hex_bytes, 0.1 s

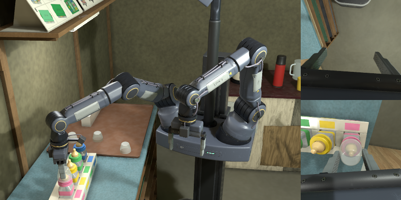R -358 817 1118, -1 100 0, 13 0 -99, 51. L 128 709 1102, 0 100 0, 93 0 -37, 110. Base. Camera 988, -1 41 91, 100 1 0

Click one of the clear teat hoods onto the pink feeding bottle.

7FD7FD816800800800A08800800800800800800000800800800
